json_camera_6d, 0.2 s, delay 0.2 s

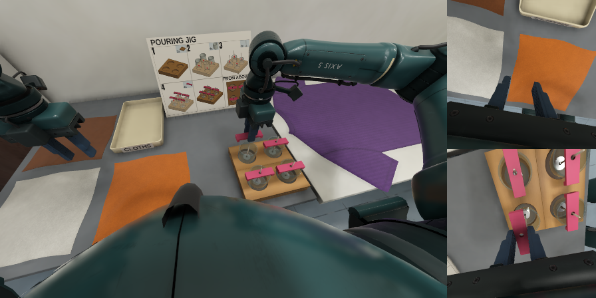R 77 -45 439, 0 62 78, 23 76 -60, 22. L -344 9 355, 0 62 78, 98 -15 13, 39. Base. Head -12 52. Camera 446, 0 -62 -78
{"right": {"position": [0.077, -0.045, 0.439], "rotation": [0.973, -0.179, 0.148, 0.233, 0.762, -0.604], "gripper": 0.022}, "left": {"position": [-0.344, 0.009, 0.355], "rotation": [-0.200, -0.769, 0.608, 0.980, -0.154, 0.127], "gripper": 0.039}, "base": [0.000, 0.000, 0.000], "head": [-0.201, 0.900]}

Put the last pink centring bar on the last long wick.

{"right": {"position": [0.079, -0.034, 0.437], "rotation": [0.972, -0.179, 0.149, 0.233, 0.760, -0.606], "gripper": 0.016}, "left": {"position": [-0.345, 0.009, 0.355], "rotation": [-0.200, -0.768, 0.608, 0.980, -0.154, 0.127], "gripper": 0.039}, "base": [0.000, 0.000, 0.000], "head": [-0.199, 0.899]}
